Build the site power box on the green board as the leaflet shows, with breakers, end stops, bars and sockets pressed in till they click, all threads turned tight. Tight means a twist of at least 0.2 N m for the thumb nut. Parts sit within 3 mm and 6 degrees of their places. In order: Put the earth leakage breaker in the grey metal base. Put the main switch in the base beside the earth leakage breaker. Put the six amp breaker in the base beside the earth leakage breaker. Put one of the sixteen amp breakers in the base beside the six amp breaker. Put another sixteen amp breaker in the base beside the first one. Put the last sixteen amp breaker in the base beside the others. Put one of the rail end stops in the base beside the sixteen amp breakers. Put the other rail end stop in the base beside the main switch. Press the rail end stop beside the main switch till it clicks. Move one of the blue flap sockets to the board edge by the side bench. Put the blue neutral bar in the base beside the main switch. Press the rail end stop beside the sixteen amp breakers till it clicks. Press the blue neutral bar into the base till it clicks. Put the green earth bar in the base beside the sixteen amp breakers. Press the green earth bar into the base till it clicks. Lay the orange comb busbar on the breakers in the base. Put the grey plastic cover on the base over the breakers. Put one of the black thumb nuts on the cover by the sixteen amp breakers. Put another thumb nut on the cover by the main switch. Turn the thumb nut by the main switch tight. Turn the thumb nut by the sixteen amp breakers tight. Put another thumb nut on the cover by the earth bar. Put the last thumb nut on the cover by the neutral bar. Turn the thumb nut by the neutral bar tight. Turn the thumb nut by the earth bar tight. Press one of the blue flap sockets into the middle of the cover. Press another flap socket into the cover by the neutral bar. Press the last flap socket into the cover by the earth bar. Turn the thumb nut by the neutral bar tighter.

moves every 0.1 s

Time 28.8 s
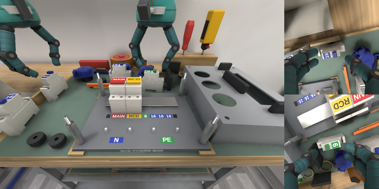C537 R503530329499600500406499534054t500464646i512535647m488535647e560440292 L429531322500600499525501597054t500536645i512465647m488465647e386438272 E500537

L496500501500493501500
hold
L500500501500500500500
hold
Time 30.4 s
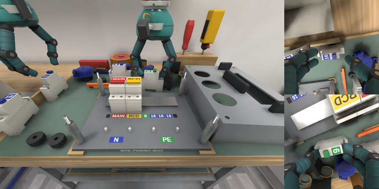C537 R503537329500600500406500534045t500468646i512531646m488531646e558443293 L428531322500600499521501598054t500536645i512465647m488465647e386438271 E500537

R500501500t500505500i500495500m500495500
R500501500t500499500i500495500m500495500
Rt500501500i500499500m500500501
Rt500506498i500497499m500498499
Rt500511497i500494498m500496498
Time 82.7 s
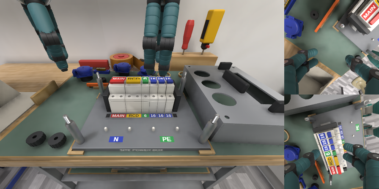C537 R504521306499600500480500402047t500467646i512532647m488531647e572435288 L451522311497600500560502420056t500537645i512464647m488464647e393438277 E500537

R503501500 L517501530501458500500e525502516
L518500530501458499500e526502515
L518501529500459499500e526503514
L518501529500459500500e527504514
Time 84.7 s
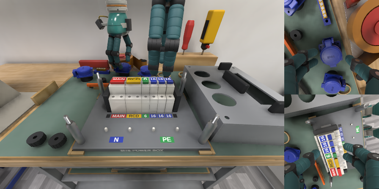C537 R506521306500600500479500402047t500467646i512532647m488531647e573435288 L477540354500600500539500592055t500537645i512464647m488464647e437458295 E500537

L500508500t500497500i500503500m500503500
Lt500494499i500505499m500505499
Lt500500501i500501500m500501500
Lt500497500i500504500m500504500
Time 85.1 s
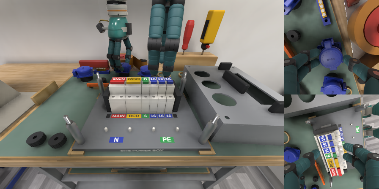C537 R506521306500600500479500402047t500467646i512532647m488531647e573435288 L477542354500600500539500592046t500532645i512468646m488469646e437459295 E500537

L500501500t500496500i500504500m500504500
Lt500495500i500505500
Lt500501500i500501500m500500501
Lt500494499i500505499m500505499
Lt500486496i500511497m500511497
Lt500480494i500515496m500516496
hold
L500501500t500481494i500516496m500516496
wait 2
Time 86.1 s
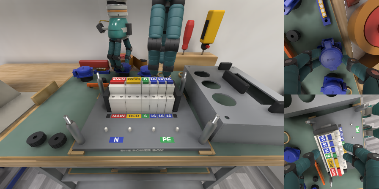C537 R506521306500600500479500402047t500467646i512532647m488531647e573435288 L477542354500600500539500592039t500528645i512472646m488472646e437459295 E500537

L500495500i500515496m500515496
L499489500
L497482497
L493480491
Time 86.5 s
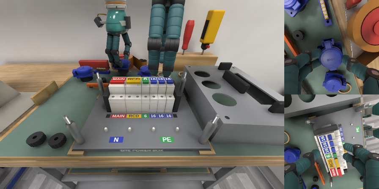C537 R506521306500600500479500402047t500467646i512532647m488531647e573435288 L476537352500600500539500592039t500528645i512472646m488472646e435456295 E500537

L484486480
L476495469499500501500
L468499460e458473487
L464499454499500500500e455472482
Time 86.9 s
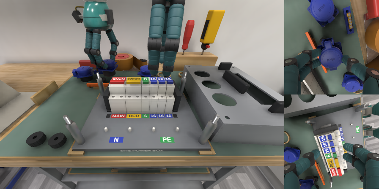C537 R506521306499600500479500402047t500467646i512532647m488531647e573435288 L467534340499600500539500592039t500528645i512472646m488472646e420444291 E500537

L462500451
L463501451498501500500
L466505454
L470508461
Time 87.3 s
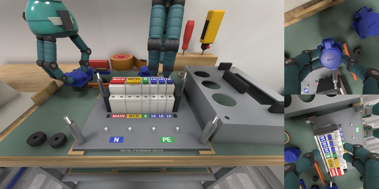C537 R506521306499600500479500402047t500467646i512532647m488531647e573435288 L451535319499600499539501592039t500528645i512472646m488472646e401436281 E500537

L478511472
L487512483
L494508492
hold
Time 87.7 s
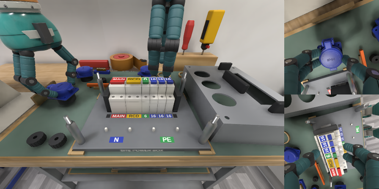C537 R506521306499600500479500402047t500467646i512532647m488531647e573435288 L444539311499600499539501592039t500528645i512472646m488472646e395437277 E500537

hold
L501501499
L501502499
L500503499501499500500
L500505500
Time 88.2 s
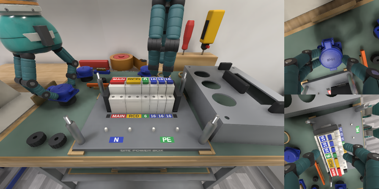C537 R506521306500600500479500402047t500467646i512532647m488531647e573435288 L444541310499600499539501592039t500528645i512472646m488472646e395437277 E500537

L500506500
L500505500
hold
L500501501
Le503498501
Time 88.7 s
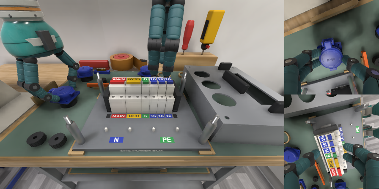C537 R506521306500600500479500402047t500467646i512532647m488531647e573435288 L444542310499600499539501592039t500528645i512472646m488472646e395438278 E500537

hold
hold
R507500500 Lt500485496i500511498m500512497
R515500500 L500500500t500495499i500504499m500504499
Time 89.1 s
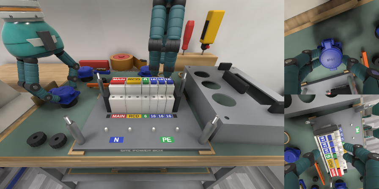C537 R507521306500600500479500402047t500467646i512532647m488531647e574435288 L444542310499600499539501592039t500528645i512472646m488472646e396437278 E500537

R518500500 Lt500501500i500499500m500499500
R516500500 Lt500502500i500498500m500498500
R509500500 Lt500503500i500497500m500497500
R503500500 L500499500t500504500i500496500m500496500
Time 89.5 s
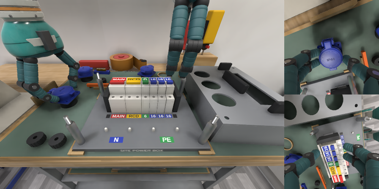C537 R513521306499600500479500402047t500467646i512532647m488531647e579435286 L444542310499600499539501592044t500531645i512470646m488470646e395437278 E500537

L500494500t500504500
L500487501t500504500i500497500m500496500
L501484504500496500500t500511500i500489500m500489500
L502483509500490500500t500513500i500487500m500487500
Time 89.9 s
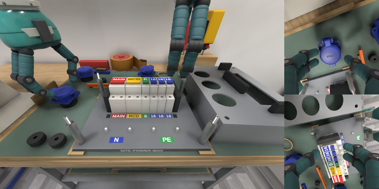C537 R513521306500600500479500402047t500467646i512532647m488531647e580435286 L444538311499600499536501593054t500536645i512465646m488464646e395435277 E500537

L504489520500479500500t500511500
L506497529499469500500
L507500535499462500500
L507500539500457500500e525504516
